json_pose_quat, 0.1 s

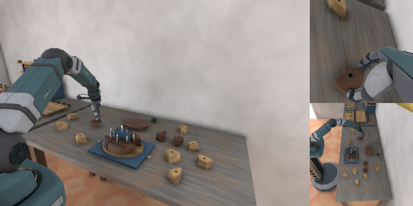R 668 256 56, -19 -26 -95, 77 56 -31, 55, tips 15 12 124, 24 80 125, 6 84 125. Base. Camera -89 -432 514, 88 34 -34, 37 -93 3
{"arm": {"position": [0.668, 0.256, 0.056], "rotation": [0.029, -0.442, -0.882, 0.162], "gripper": 0.055, "thumb": [0.015, 0.012, 0.124], "index": [0.024, 0.080, 0.125], "middle": [0.006, 0.084, 0.125]}, "base": [0.000, 0.000, 0.000]}

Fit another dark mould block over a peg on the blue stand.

{"arm": {"position": [0.659, 0.250, 0.056], "rotation": [0.021, -0.330, -0.916, 0.228], "gripper": 0.040, "thumb": [0.016, 0.029, 0.122], "index": [0.023, 0.073, 0.124], "middle": [0.006, 0.074, 0.123]}}
